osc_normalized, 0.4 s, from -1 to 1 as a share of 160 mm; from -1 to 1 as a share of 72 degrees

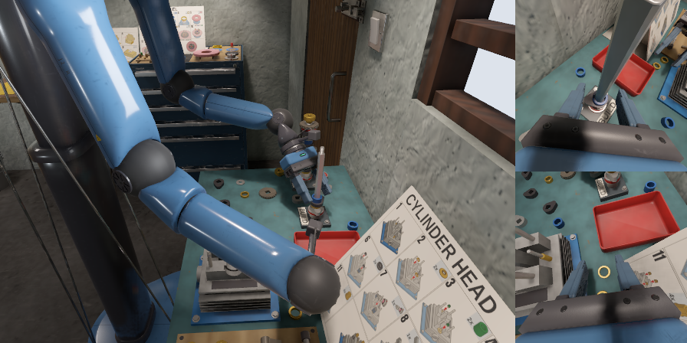R 444 -286 52, 3 67 -74, 100 -5 0, 50. L 515 -50 84, 41 -65 -64, -85 -53 0, 57. Base. Camera 365 -721 589, -1 84 -54, 100 -1 -2

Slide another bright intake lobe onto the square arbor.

[0.000, 0.000, 0.000, 0.000, 0.000, 0.000, -0.07, -0.017, 0.032, 0.021, 0.000, 0.000, 0.000, -0.36, 0.000, 0.000, 0.000]
